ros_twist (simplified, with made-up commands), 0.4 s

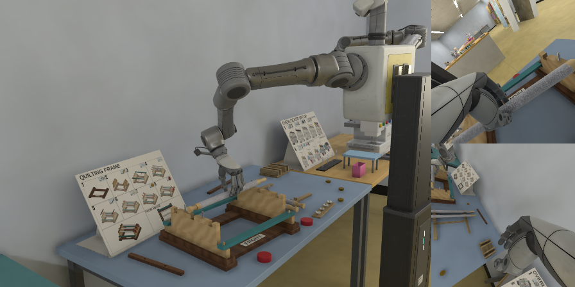R 533 -425 534, -1 0 -100, 77 64 -1, 31, tips 15 27 134, 25 74 136, 6 74 136, -11 74 131. L 398 477 183, -1 -1 -100, 100 0 -1, 19, tips 15 -31 134, 25 -65 135, 6 -66 135, -11 -66 131. Base. Camera -687 1620 739, 69 -69 -22, -71 -71 -3

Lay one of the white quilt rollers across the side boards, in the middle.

right_twist: {linear: {x: 0.001, y: -0.001, z: -0.001}, angular: {x: 0.00, y: 0.00, z: 0.00}}
right_gripper: {position: 0.031}
right_thumb: {thumb_x: 0.000, thumb_y: 0.000, thumb_z: 0.000}
right_index: {index_x: 0.000, index_y: 0.000, index_z: 0.000}
right_middle: {middle_x: 0.000, middle_y: 0.000, middle_z: 0.000}
right_ring: {ring_x: 0.000, ring_y: 0.000, ring_z: 0.000}
left_twist: {linear: {x: 0.000, y: -0.001, z: -0.006}, angular: {x: 0.00, y: 0.00, z: 0.00}}
left_gripper: {position: 0.004}
left_thumb: {thumb_x: 0.000, thumb_y: 0.000, thumb_z: 0.000}
left_index: {index_x: 0.000, index_y: 0.000, index_z: 0.000}
left_middle: {middle_x: 0.000, middle_y: 0.000, middle_z: 0.000}
left_ring: {ring_x: 0.000, ring_y: 0.000, ring_z: 0.000}
cmd_vel: {linear: {x: 0.000, y: 0.000}, angular: {z: 0.000}}
